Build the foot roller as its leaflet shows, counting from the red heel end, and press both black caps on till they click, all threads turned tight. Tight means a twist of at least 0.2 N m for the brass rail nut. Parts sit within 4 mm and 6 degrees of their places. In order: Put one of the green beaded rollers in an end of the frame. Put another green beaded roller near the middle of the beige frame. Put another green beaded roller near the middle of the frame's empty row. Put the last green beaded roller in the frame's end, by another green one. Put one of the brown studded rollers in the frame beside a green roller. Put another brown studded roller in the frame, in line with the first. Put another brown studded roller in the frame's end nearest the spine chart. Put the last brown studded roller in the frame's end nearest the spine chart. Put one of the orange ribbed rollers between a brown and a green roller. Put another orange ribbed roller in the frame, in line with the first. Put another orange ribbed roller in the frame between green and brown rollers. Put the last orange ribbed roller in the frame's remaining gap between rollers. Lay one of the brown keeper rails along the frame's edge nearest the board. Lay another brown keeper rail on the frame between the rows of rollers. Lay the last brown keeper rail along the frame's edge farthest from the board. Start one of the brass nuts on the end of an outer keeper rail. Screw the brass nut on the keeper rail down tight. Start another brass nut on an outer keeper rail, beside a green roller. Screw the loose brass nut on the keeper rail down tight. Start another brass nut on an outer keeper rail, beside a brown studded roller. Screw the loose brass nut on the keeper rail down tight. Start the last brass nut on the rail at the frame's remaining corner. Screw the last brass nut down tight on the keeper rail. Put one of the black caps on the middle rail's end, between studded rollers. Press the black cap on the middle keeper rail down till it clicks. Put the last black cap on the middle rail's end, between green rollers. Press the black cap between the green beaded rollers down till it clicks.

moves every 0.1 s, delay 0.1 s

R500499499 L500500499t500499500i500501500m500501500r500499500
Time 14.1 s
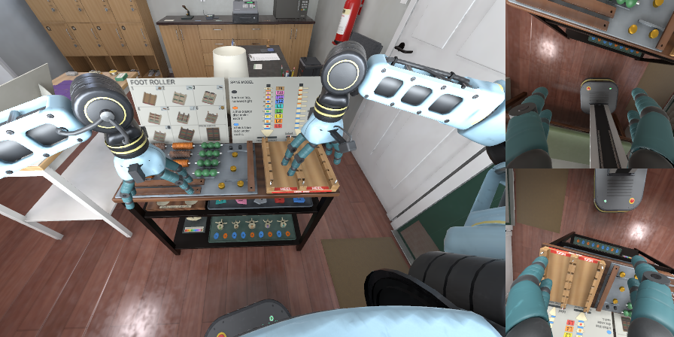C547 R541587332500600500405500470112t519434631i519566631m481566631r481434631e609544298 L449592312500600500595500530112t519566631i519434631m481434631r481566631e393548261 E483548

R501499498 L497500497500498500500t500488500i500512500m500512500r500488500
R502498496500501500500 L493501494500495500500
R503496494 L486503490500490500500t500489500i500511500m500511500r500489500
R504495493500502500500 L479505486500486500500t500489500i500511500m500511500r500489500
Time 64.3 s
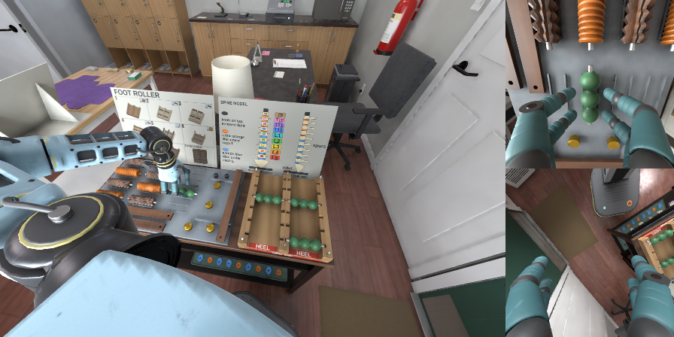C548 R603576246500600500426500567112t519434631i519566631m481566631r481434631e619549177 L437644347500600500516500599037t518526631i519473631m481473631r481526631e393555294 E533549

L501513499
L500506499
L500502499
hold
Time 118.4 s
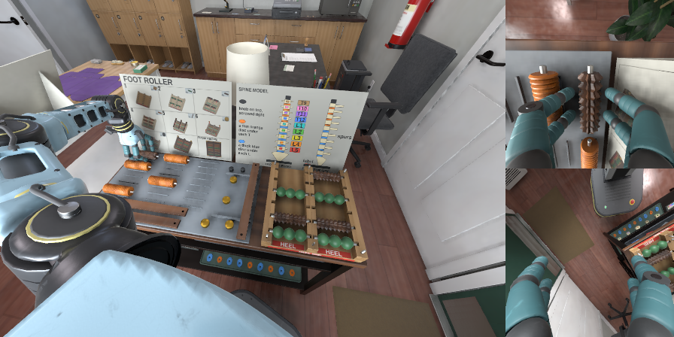C548 R603575246500600500426500567112t519434631i519566631m481566631r481434631e619549177 L392632384501600508516492598041t519529631i519472631m481472631r481528631e401557307 E533549

Lt500495500i500505500r500495500
Lt500495500i500505500m500505500r500495500
Lt500495500i500505500r500495500
Lt500499500i500501500m500501500r500499500
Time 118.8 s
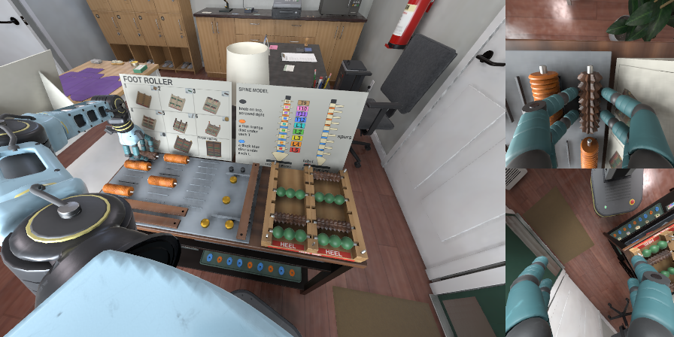C548 R603575246500600500426500567112t519434631i519566631m481566631r481434631e619549177 L392632384502600508516492598030t519522632i519477632m481477631r481523631e401557307 E533549

L500499499500499500500t500496498i500507498m500506498r500494498
L500498499t500492497i500513496m500513496r500487496
L500489499500500500500t500489496i500518494m500517494r500483494
L502476499499501500500i500517494
L508461498
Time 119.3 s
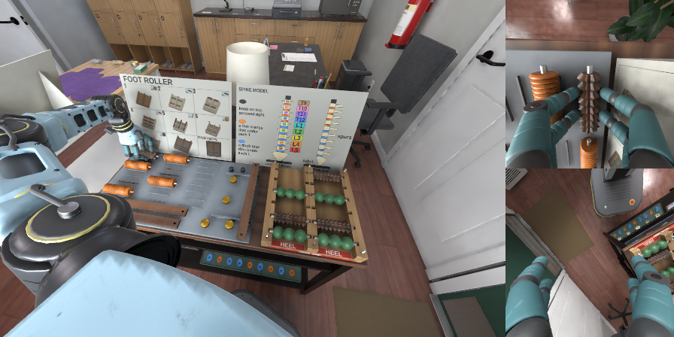C548 R603575246500600500426500567112t519434631i519566631m481566631r481434631e619549176 L392630384501600508516492598027t519521630i519478631m481478631r481521631e400557306 E533549

L516452496498500500500
L533460493
L549474490498500501500
L561487489
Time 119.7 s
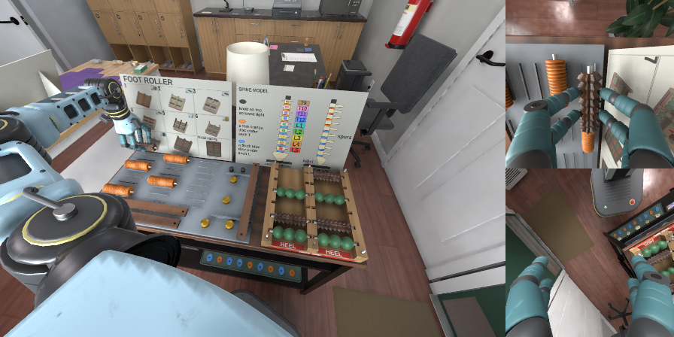C548 R603575246500600500426500567112t519434631i519566631m481566631r481434631e619549177 L401616383501600506516494599027t519521630i519478631m481478631r481521631e398554303 E533549

L567494488498500500500
L568498487498500500500
L569499486
L569500486498500499500
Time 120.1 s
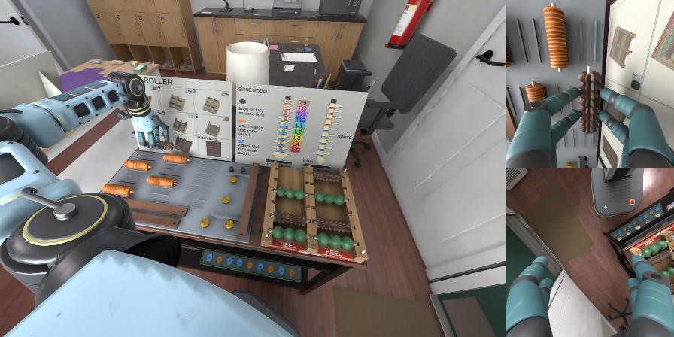C548 R603575246500600500426500567112t519434631i519566631m481566631r481434631e619549177 L423615379500600504516496599027t519521630i519478631m481478631r481521631e399554304 E533549

L569500486497500499500
L569499486
L568499486
L568499487498500500500
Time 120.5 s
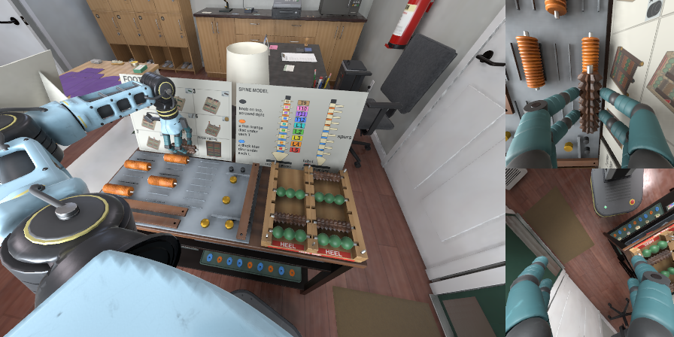C548 R603575246500600500426500567112t519434631i519566631m481566631r481434631e619549177 L446615375500600502516498599027t519521630i519478631m481478631r481521631e403557310 E533549

L568499487
L568499487e528507528
L567499487e530504527
L567499486e535506527
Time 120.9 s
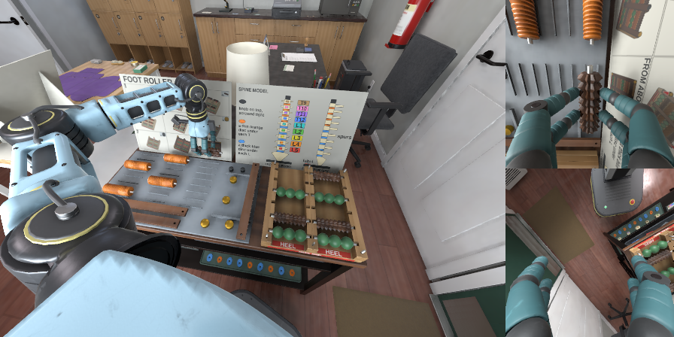C548 R603575246500600500426500567112t519434631i519566631m481566631r481434631e619549176 L467615371500600500516500599027t519521630i519478631m481478631r481521631e412559320 E533549

L567499486e537505526
L567499487e541506525
L567499487
L567499487
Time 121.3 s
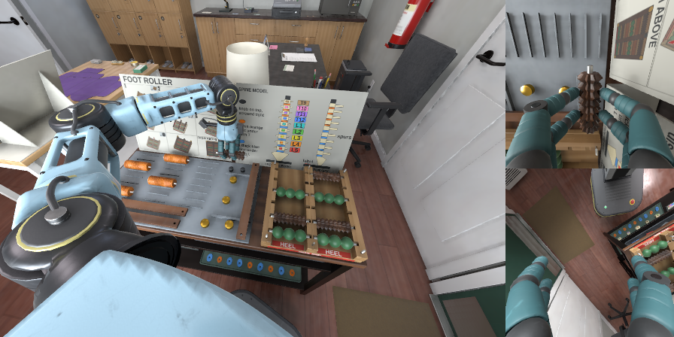C548 R603575246500600500426500567112t519434631i519566631m481566631r481434631e619549176 L489615367499600500516500599027t519521630i519478631m481478631r481521631e426561329 E533549

L566499487
L567499486
L567499486
L566499487
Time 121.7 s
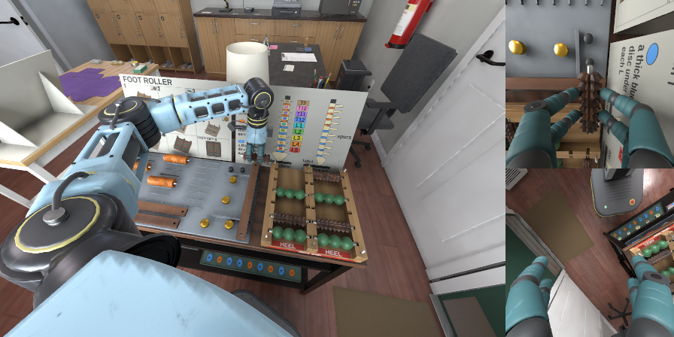C548 R603575246500600500426500567112t519434631i519566631m481566631r481434631e619549176 L512615363499600500516500599027t519521630i519478631m481478631r481521631e444563334 E533549

L564500488
L555505489
L544510490
L527513494
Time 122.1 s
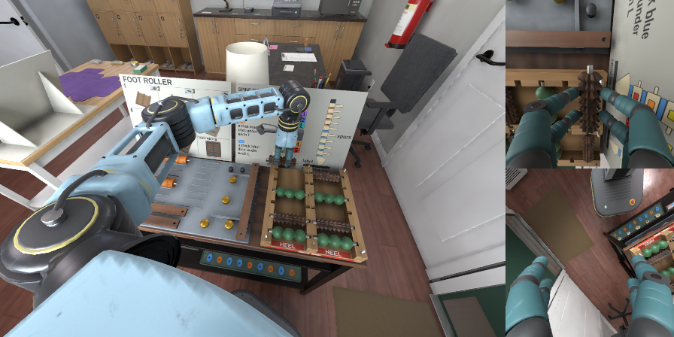C548 R603576246500600500426500567112t519434631i519566631m481566631r481434631e618549176 L535617359499600500516501599027t519521630i519478631m481478631r481521631e462564335 E533549

L513513497
L504509499
L500505500
hold
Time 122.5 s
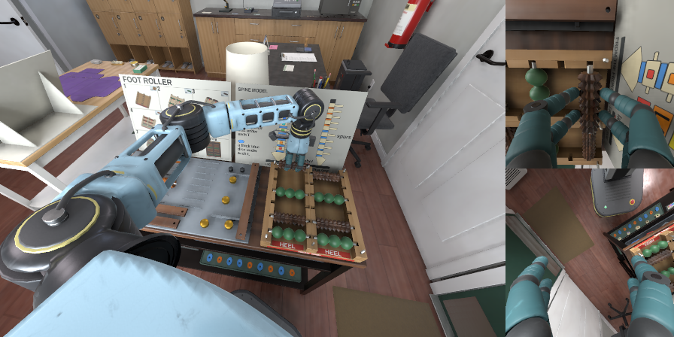C548 R603575246500600500426500567112t519434631i519566631m481566631r481434631e618549176 L538620358500600500516500599027t519521630i519478631m481478631r481521631e465566335 E533549

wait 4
L498500500
hold
hold
hold
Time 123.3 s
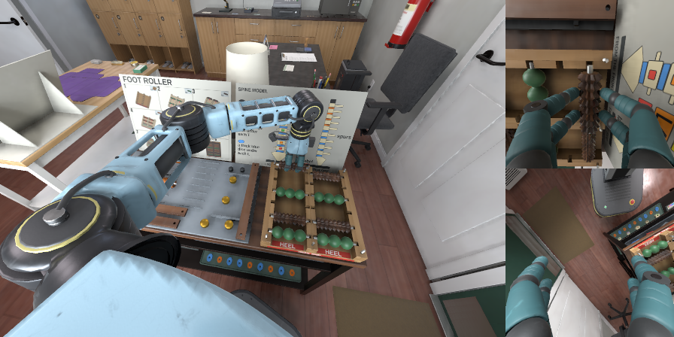C548 R603575246500600500426500567112t519434631i519566631m481566631r481434631e618549176 L538621359500600500516500599027t519521630i519478631m481478631r481521631e465566335 E533549

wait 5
L499508499t500491498
L500517499
L500521499
L499518499
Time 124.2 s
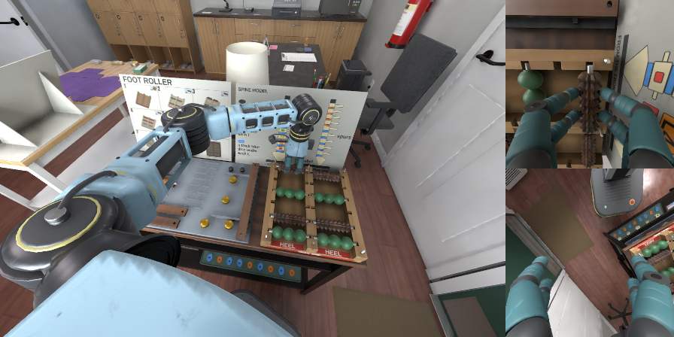C548 R603575246500600500426500567112t519434631i519566631m481566631r481434631e618549176 L538625358500600500516500599027t519522631i519478631m481478630r481521631e466568334 E533549

L499511499
L499506499
hold
hold
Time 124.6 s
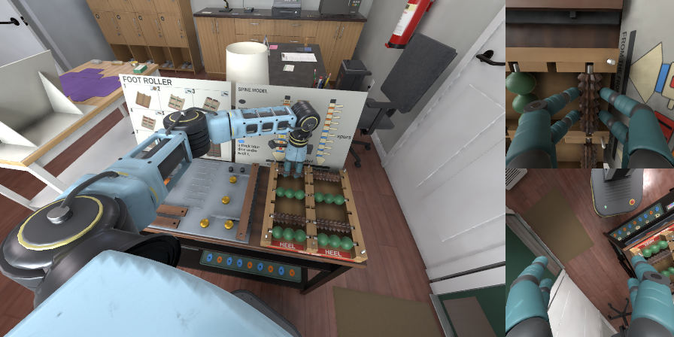C548 R603575246500600500426500567112t519434631i519566631m481566631r481434631e618549176 L538628358500600500516500599029t519522631i519477631m481477631r481522631e466569334 E533549

hold
Lt500495499i500508498m500508498r500492498
Lt500499500i500499500m500499500r500499500
Lt500502500i500498500m500498500r500502500
L499498500t500503500i500497500m500497500r500503500
L499489499
L497478500
L487468502t500501500r500501500
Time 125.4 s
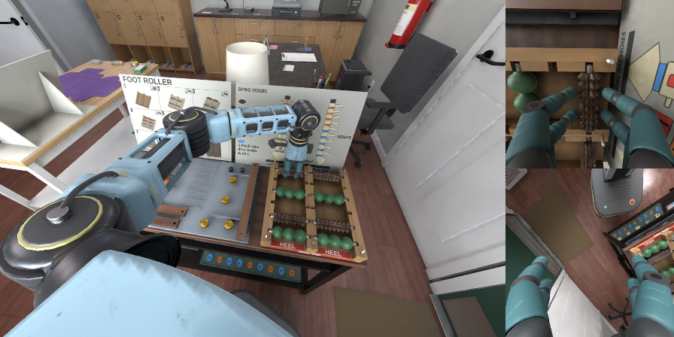C548 R603575246500600500426500567112t519434631i519566631m481566631r481434631e618549176 L538625358500600500516500599034t519525631i519475631m481475631r481525631e465568334 E533549

L474464504r500501500
L456473508t500501500
L442485510m500499500
L434494511
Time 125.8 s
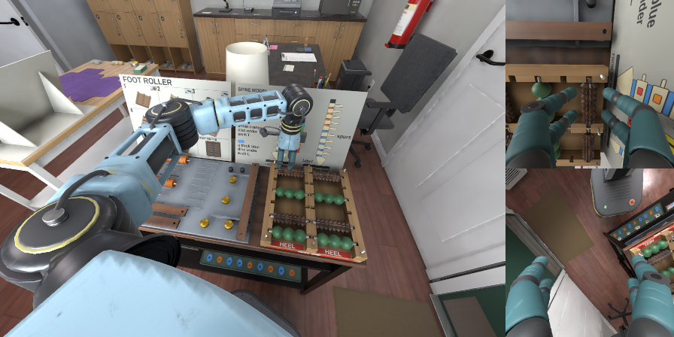C548 R603575246500600500426500567112t519434631i519566631m481566631r481434631e618549176 L524616361501600501516499599035t519526631i519475631m481474631r481526631e453564335 E533549

L431498512i500499500
L430500512
L430500512
L430500512
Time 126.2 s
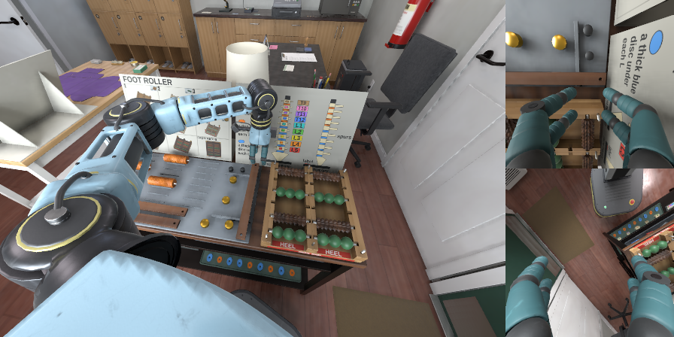C548 R603575246500600500426500567112t519434631i519566631m481566631r481434631e618549176 L501616365501600501516499599036t519526631i519474631m481474631r481526631e434563332 E533549

L430500512
L430500512
L431499512
L431499511
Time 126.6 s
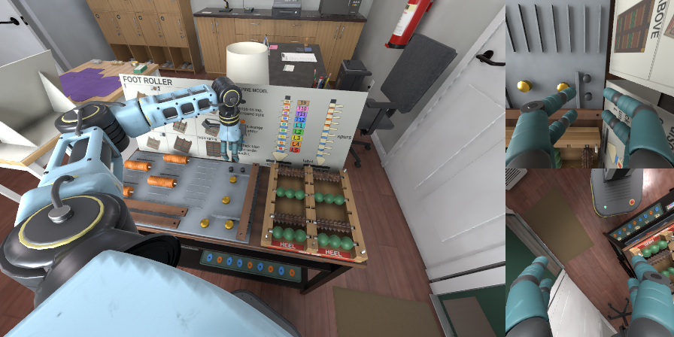C548 R603575246500600500426500567112t519434631i519566631m481566631r481434631e619549176 L480616369501600500516500599036t519526631i519474631m481474631r481526631e418561324 E533549

L431500511
L431500511
L432499512
L432499512
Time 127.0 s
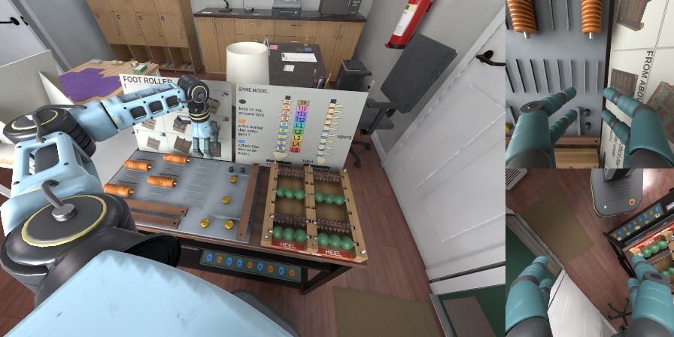C548 R603575246500600500426500567112t519434631i519566631m481566631r481434631e619549176 L457616373501600500516500599036t519526631i519474631m481474631r481526631e407558315 E533549

L432499512
L432500511
L434502511
L445510508
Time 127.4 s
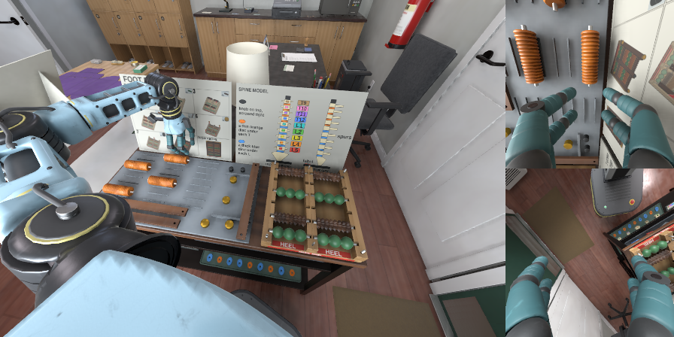C548 R603575246500600500426500567112t519434631i519566631m481566631r481434631e619549176 L434616378501600500516500599036t519526631i519474631m481474631r481526631e402556308 E533549

L459519506
L476521503
L488517501
L496510500
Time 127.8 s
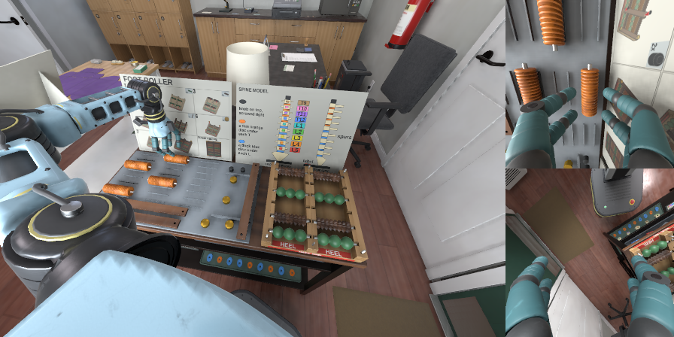C548 R603575246500600500426500567112t519434631i519566631m481566631r481434631e619549176 L423623379500600500516500599036t519526631i519474631m481474631r481526631e401556307 E533549

L499505499500500500500
hold
hold
hold
